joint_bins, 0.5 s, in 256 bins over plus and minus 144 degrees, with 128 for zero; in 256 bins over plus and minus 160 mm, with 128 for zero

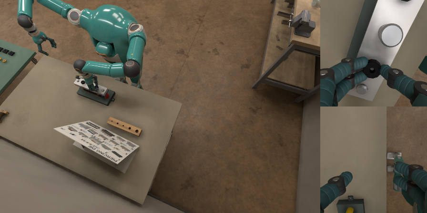R joints 72 116 -47 131 117 -88 -141, 290 -373 1068, 0 0 -100, -100 0 0, 62, tips 0 -40 145, 12 39 147, -12 39 147. L joints 104 49 -77 108 -80 86 -80, 410 56 997, -1 -1 -100, -95 -32 1, 16, tips 0 17 144, 12 -16 146, -12 -16 146. Torso joints 470. Base. Camera 780 714 1983, -36 -17 -92, -37 93 -2

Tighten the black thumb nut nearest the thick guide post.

128 128 128 128 128 128 128 127 128 128 128 128 128 128 128 128 128 125 127 131 128 126 131 73 1 128 128 128 128 128 128 128 128 128 129 128 128 128
